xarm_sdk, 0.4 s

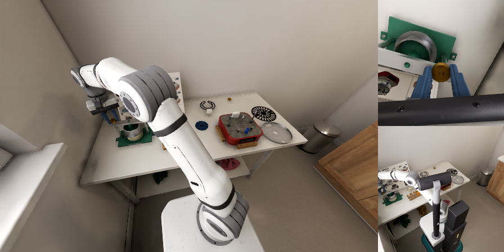R 539 389 176, 0 0 -100, -34 94 0, 27. Base. Head -14 46. Camera 2 131 608, 67 -17 -72, -24 -97 0
arm.set_servo_cartesian([539.1, 389.5, 176.4, -179.9, -0.1, -159.9])
arm.set_gripper_position(209)
base.move(0.0, 0.0, 0.0)
head.move(-13.9, 45.9)

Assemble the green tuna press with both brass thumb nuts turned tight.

arm.set_servo_cartesian([545.1, 397.3, 181.3, -180.0, -0.3, -158.2])
arm.set_gripper_position(141)
base.move(-0.1, 0.0, 0.0)
